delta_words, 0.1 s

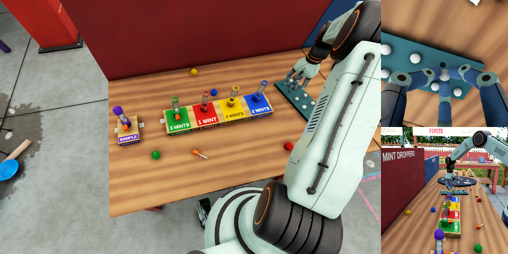R 488 619 552, 1 100 0, -22 0 97, 12, tips 0 -14 146, 13 7 146, -12 7 146. Base. Head -14 62. Camera 685, 0 88 47, 100 0 0

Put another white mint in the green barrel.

R left 30 up 51 near 8 tipaway 0 close 12t500506497i494497497m507496496 B500500500 E501500
